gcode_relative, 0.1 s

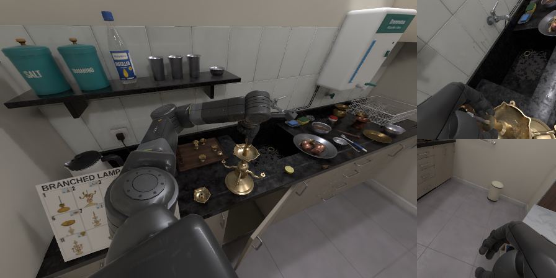R 97 -733 220, 9 32 -94, 96 -27 0, 19, tips 15 30 124, 23 64 125, 7 64 125, -10 40 66, -22 39 59. L 429 364 302, 1 -1 -100, -68 -73 0, 19, tips 15 -29 125, 24 -62 126, 6 -64 126, -10 -40 66, -22 -39 60. Base. Head 57 38. Camera 37 70 664, 43 66 -62, 84 -54 0

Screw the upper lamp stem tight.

T2 G91 G1 X-0.2 Y-0.1 Z-0.7 A-0.2 B0.3 C-8.8 S3.5
T2 M100 (thumb) 0.8 -2.6 -0.7
T2 M100 (index) -0.8 1.9 -0.7
T2 M100 (ring) 0.1 0.0 -1.2
